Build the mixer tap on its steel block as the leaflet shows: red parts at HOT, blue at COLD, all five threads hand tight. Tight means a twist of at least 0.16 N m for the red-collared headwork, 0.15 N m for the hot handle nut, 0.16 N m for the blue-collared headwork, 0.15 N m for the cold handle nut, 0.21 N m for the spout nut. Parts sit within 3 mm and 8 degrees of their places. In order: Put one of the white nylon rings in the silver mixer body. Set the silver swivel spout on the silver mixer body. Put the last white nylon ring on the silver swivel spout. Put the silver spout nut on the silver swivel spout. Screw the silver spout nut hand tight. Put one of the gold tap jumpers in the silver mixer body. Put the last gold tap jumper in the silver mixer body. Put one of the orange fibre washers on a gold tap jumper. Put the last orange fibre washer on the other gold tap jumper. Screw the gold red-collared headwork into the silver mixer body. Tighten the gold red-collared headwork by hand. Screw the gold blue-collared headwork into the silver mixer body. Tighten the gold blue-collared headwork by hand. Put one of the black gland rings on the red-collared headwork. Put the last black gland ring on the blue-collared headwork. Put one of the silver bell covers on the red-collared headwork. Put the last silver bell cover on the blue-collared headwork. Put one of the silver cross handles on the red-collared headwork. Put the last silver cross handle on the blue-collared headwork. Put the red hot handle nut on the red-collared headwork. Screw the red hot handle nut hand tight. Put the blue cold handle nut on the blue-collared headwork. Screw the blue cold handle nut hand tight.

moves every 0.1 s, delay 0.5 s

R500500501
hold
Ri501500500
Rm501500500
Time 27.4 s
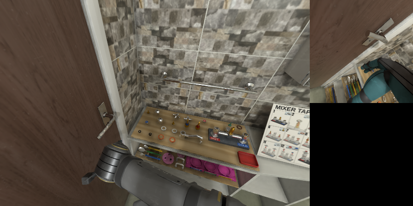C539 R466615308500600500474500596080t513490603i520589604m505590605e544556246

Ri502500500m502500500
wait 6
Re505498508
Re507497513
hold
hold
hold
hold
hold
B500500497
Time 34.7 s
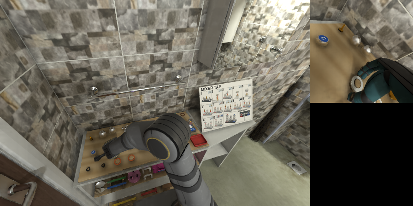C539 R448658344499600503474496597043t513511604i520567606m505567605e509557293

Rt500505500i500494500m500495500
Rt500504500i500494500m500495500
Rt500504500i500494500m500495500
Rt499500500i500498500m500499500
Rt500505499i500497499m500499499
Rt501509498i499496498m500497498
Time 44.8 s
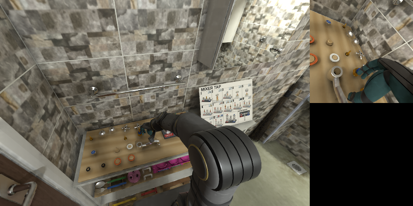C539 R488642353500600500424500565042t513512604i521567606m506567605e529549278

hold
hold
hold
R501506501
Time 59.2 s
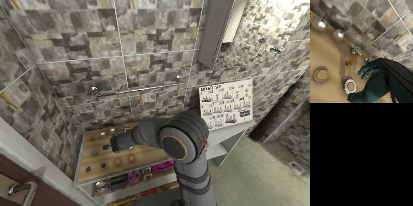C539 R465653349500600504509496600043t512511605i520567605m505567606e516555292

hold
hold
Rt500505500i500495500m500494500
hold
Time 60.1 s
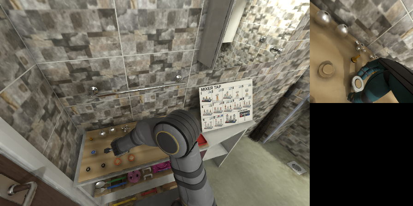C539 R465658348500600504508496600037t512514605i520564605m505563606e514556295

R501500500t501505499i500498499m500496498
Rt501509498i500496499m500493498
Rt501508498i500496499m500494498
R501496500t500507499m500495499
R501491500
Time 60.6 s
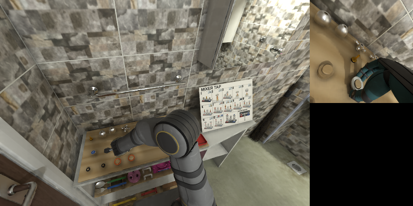C539 R465658348500600504509496600029t512517605i520559606m505560606e514556295

R503484502
R508476504
R518472508
R529469513500501500500
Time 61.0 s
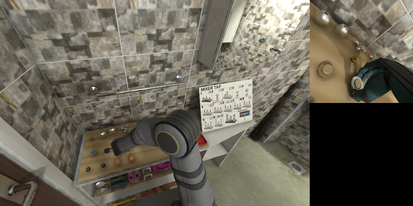C539 R465658348500600504508496600028t513519604i521559605m505559605e514556295

R540470518500502500500
R549472522
R555474524500502500500t500509498
R558477525500502500500t500510498i499496499m500494498
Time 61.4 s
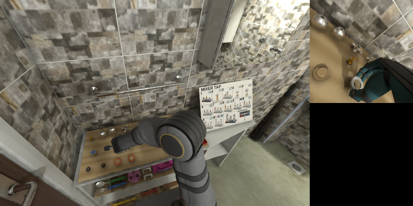C539 R467651349500600504508496600028t513518605i521559605m505558606e518553290

R559479526500502500500
R560482526500502500500
R560482527500502499500
R561483527500503499500
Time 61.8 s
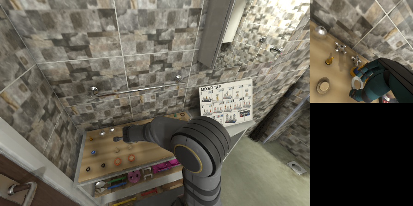C539 R484641357500600504510496599027t513518605i521559605m505558606e524550281

R561483527
R561484526500502500500
R560485526500502500500
R557488525
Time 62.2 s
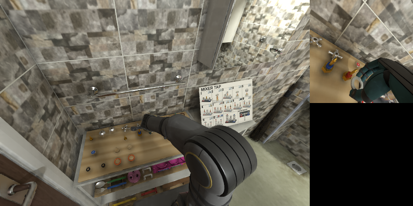C539 R504635365500600503513497599027t513518605i520559605m505558605e528548275

R552491522500502499500
R546495519
R536500515
R525506511t500509498m500495498
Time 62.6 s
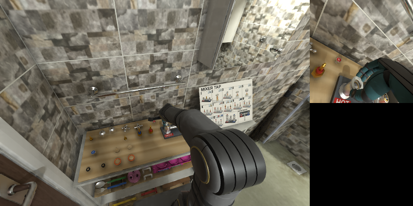C539 R521630372500600503515497599027t513518605i520559605m505558605e530548276

R515508507t500507499i499497500m500496499
hold
hold
hold
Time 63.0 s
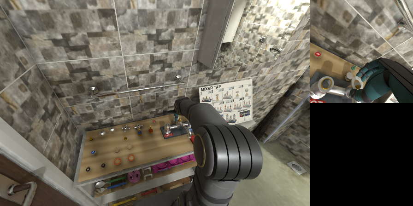C539 R536629379500600503517497599027t513518605i520559605m505558605e532549280

hold
hold
hold
R499500500
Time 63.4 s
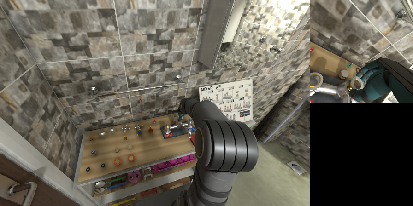C539 R540631380501600503517497598028t513518605i520559606m505558606e533550283

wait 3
R500501501
R501502501
R501504502
R501506502
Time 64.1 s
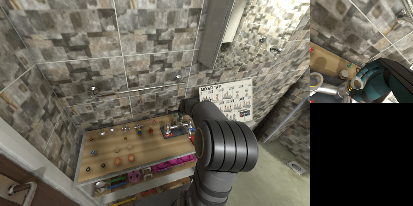C539 R540631380501600503517497598028t513518605i520559606m505558606e533550283

R501507501
R500507500
R500507500
R500507500
R500507501
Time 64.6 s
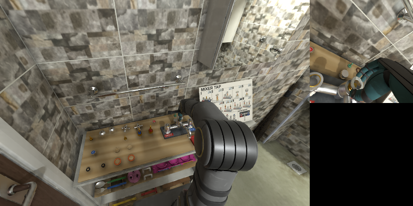C539 R540632381501600503517497598028t513518605i520559606m505558606e533550284

R500507501
R500507501
hold
hold
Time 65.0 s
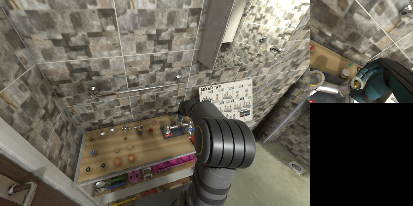C539 R540634381501600503517497598028t513518605i520559606m505558606e533550285

hold
Rt500507498m500497499
R501500500t500502500i500499500m500499500
Rt500499500i500501500m500501500
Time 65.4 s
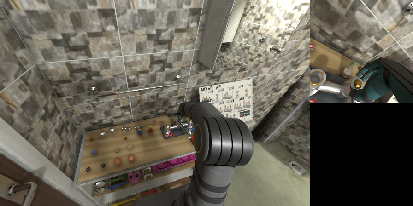C539 R540636381501600503517497599028t513518605i520559606m505558606e533550286

R501499500t500499500i500502500m500502500
R500498501t500498500i500502500m500502500
R500496501t500498500i500503500m500503500
R500492501t500495500i500506500m500506500
R500487500500499500500t500496500m500506500
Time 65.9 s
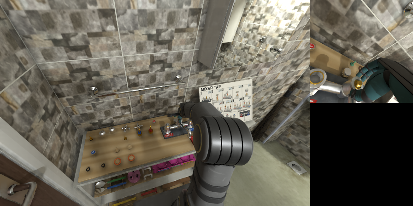C539 R540636381501600503517497598029t513517605i520559606m505559606e533550286

R500481502500493500500
R500477504500485500500t500499500
R500477509500479501500
R500480515500476501500
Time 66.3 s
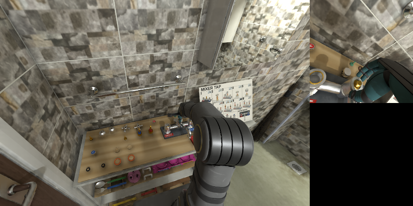C539 R540635381501600503517497598036t513514605i520563606m505563606e533550285

R499488520499475501500
R499494523500474500500
R498501523500474500500
R499506523500474500500
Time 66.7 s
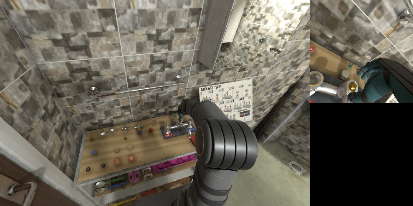C539 R540629381501600503508497600042t513512605i520566606m505567606e534550283

R499511521500475500500
R499515519500475500500
R499517516500475500500
R500520514500475500500e524524527
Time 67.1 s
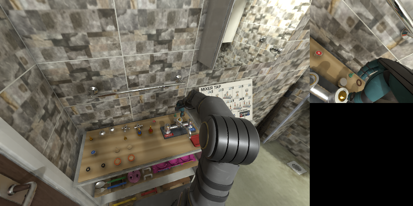C539 R540626388499600502480498598042t513512605i520566606m505567606e539552290

R500521511500475500500
R500523509500475500500
R500523507500475500500
R500524505499475499500
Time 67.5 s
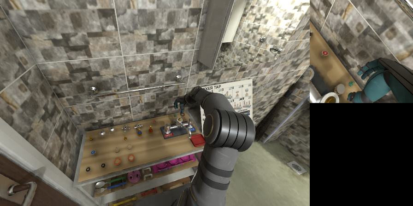C539 R539629394499600501452498588042t513512605i520566606m505567606e546558300

R500524504499475499500
R500525503500476499500
R500525502500482500500
R500524501500489500500
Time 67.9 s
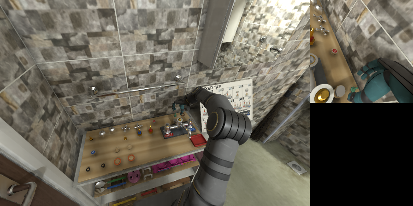C539 R539636398499600501429499571042t513512605i520566606m505567606e553567308

R499517500500495500500
hold
hold
hold
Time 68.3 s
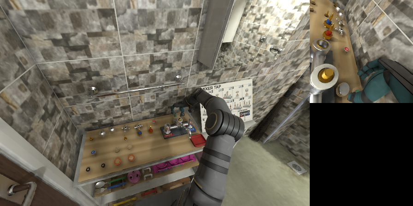C539 R539644399500600500412500548042t513512605i520566606m505567606e556576315

hold
R501505499
R501511499
R500517499
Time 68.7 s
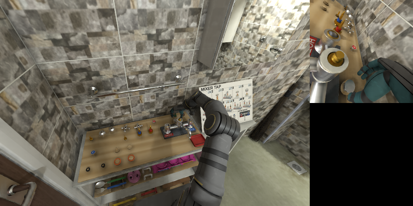C539 R539650399500600500409500542042t513512605i520566606m505567606e557579317

R500520499
R500518499
R500514499
R500509500
R500504500
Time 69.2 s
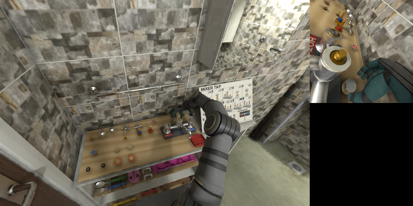C539 R539652399500600500409500542042t513512605i520566606m505567606e557579317

hold
hold
Rt500503500i500497500m500496500
Rt500506500i500495500m500494500
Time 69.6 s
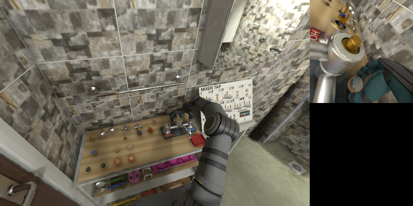C539 R539657398500600500409500542042t513512605i520566606m505567606e558581318

Ri500494500
Rt500505500i500494500m500494500
Rt500505500i500494500m501494500
Rt500504500i500494500m501494500
Rt500502499i500498499m500498499
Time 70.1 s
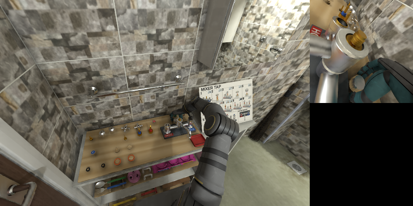C539 R539658398500600500409500542037t512514605i520564606m505564606e558582318

Rt501506498i500497499m500497498
Rt501511498i499496499m499496498
Rt501512498i499495499m500495498
R500498500t501512498
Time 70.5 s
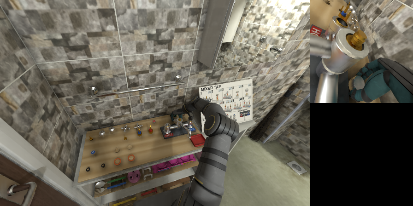C539 R539658399500600500409500542028t512518605i520558606m506558606e558582318

R500494500i499494498m500494498
R500488500
R500479500500499500500
R500471499500498500500
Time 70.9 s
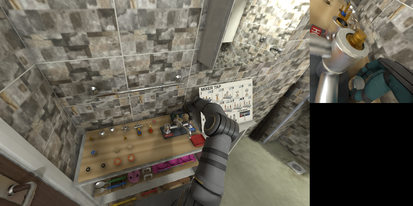C539 R539658398500600500409500542026t513519604i520558606m505558605e558582318

R500461498500496500500
R500453495500494500500
R501447490500493500500
R501444483499492500500
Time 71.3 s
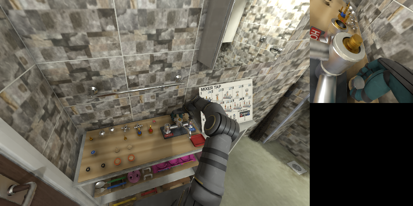C539 R539655398500600500409500542026t513519604i520558605m505558605e558580318

R502449474499492500500
R502459466499492500500
R502475462500493500500
R502488464500495500500
